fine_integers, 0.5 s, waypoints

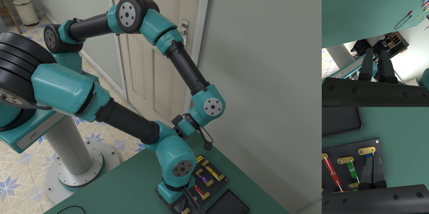R 780 -122 41, 19 -20 -96, -38 -92 11, 1. L 670 26 96, -46 -67 -58, 15 -71 69, 13. Camera 827 -322 657, -33 62 -71, 87 49 1
78018,-12159,4113,29074,-5621,3383,68,67022,2606,9574,22704,-534,-6361,1268

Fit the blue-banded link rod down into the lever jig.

78012,-12155,3452,29075,-5612,3420,0,67028,2610,9568,22703,-534,-6366,1267
